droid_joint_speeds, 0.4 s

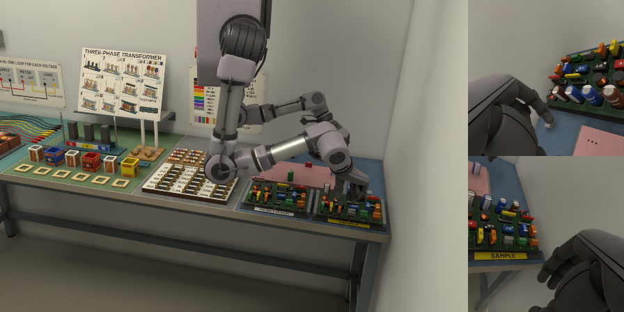R joints -13 1 128 21 -83 -31, 369 -214 158, 0 -1 -100, 82 57 0, 30, tips 15 25 124, 22 69 125, 5 70 126, -11 40 66, -27 37 59. L joints -6 -1 114 27 -76 -56, 428 185 118, 17 2 -98, -59 80 -9, 25, tips 15 -19 124, 23 -74 126, 5 -44 74, -11 -40 66, -27 -38 59. Torso joints 608. Base. Camera 1 -1395 844, 2 91 -42, 100 -1 3

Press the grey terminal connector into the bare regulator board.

[0.00, 0.00, 0.00, 0.00, 0.00, 0.00, 0.69, 0.000, 0.000, 0.000, 0.000, 0.000, 0.000, 0.000, 0.000, 0.000, 0.000, 0.000, 0.000, 0.000, 0.000, 0.000, 0.30, -0.03, -0.57, 0.30, 0.18, -0.88, 0.77, 0.000, -0.002, 0.000, -0.001, 0.002, 0.000, 0.000, 0.000, 0.002, 0.000, 0.000, 0.002, 0.000, 0.002, 0.000, 0.000, 0.000, 0.000, 0.000]
